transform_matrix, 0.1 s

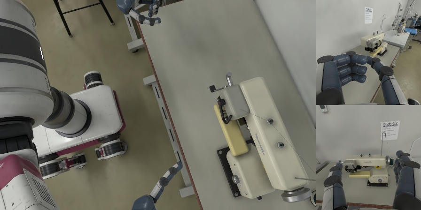R 422 -442 1125, 99 10 -7, 10 -100 -2, 126, tips 0 -75 145, 23 74 147, 0 74 147, -23 74 147. L 511 98 1047, 59 -79 -16, -80 -60 -3, 0, tips 0 0 145, 23 -11 108, 0 -11 108, -23 -11 108. Camera 375 -343 1755, 7 22 -97, 95 -31 0
right matrix: 0.071 0.097 0.993 0.422 -0.012 -0.995 0.098 -0.442 0.997 -0.019 -0.070 1.125; gripper: 0.126; thumb: 0.000 -0.075 0.145; index: 0.023 0.074 0.147; middle: 0.000 0.074 0.147; ring: -0.023 0.074 0.147
left matrix: 0.070 -0.801 0.595 0.511 -0.142 -0.598 -0.789 0.098 0.987 -0.029 -0.156 1.047; gripper: 0.000; thumb: 0.000 0.000 0.145; index: 0.023 -0.011 0.108; middle: 0.000 -0.011 0.108; ring: -0.023 -0.011 0.108

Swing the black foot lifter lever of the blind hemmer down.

right matrix: 0.072 0.097 0.993 0.422 -0.012 -0.995 0.099 -0.442 0.997 -0.019 -0.070 1.125
left matrix: 0.191 -0.779 0.597 0.527 -0.233 -0.627 -0.743 0.060 0.954 0.003 -0.301 1.045; index: 0.023 -0.012 0.108; middle: 0.000 -0.012 0.108; ring: -0.023 -0.012 0.108
